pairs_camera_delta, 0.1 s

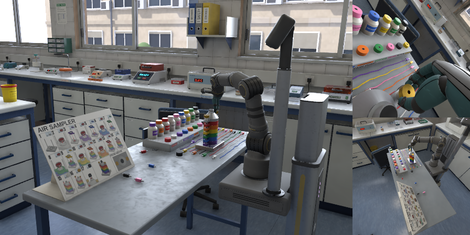R 221 -37 1888, -2 97 23, 21 -22 95, 21, tips 12 22 104, 17 56 105, 3 56 106. Base. Camera 606, 1 -97 -24

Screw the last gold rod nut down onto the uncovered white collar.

position x=+1 y=-1 z=+0 rotation rx=-0.3 ry=+31.2 rz=+7.1 grip=-15 thumb thumb_x=+2 thumb_y=+18 thumb_z=-5 index index_x=-1 index_y=-11 index_z=-3 middle middle_x=+0 middle_y=-8 middle_z=-2 | base forward=+0 left=+0 turn_left=+0.0
